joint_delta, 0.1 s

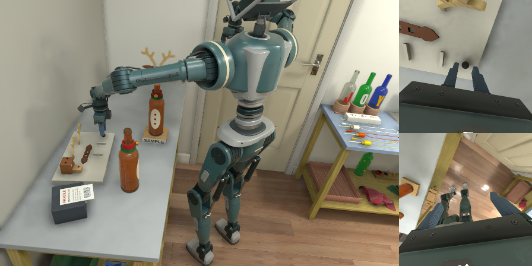R joints 111 57 -89 129 -69 97 -107, 325 -200 408, 0 0 -100, 0 -100 0, 110. L joints 69 60 -104 66 -86 56 60, 458 479 61, 0 0 -100, 81 -59 0, 32. Torso joints 490. Base. Camera -658 946 926, 57 -58 -58, -65 -75 11

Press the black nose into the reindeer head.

R500500500501500500500500 L475478503464510481485500 B500500500
